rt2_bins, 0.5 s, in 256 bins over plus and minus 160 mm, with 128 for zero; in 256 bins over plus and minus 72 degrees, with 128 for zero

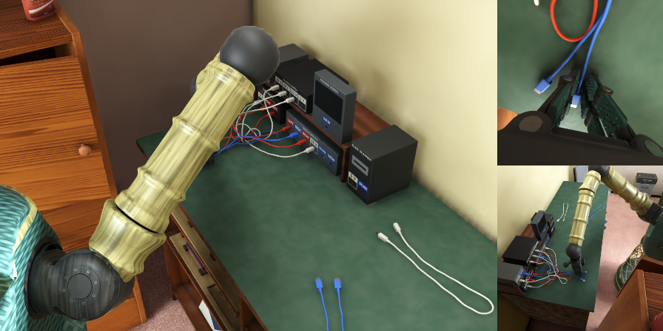R 718 -303 841, -9 9 -99, -68 -73 0, 15. Base. Camera -583 -614 1862, 78 11 -62, 11 -99 -3

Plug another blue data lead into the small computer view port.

0 127 123 142 128 128 123 254 128 128 128
